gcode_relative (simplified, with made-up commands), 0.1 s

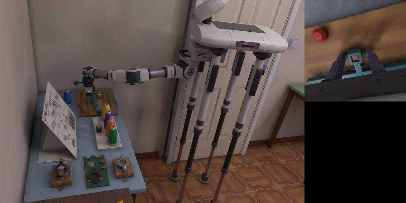R 887 -63 27, 1 1 -100, 25 -97 0, 48. Base. Camera 583 1601 998, -8 -87 -49, -99 3 11

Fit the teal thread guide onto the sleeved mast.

G91 G1 X0.0 Y0.1 Z-0.6 A0.0 B0.0 C0.0 S8.0
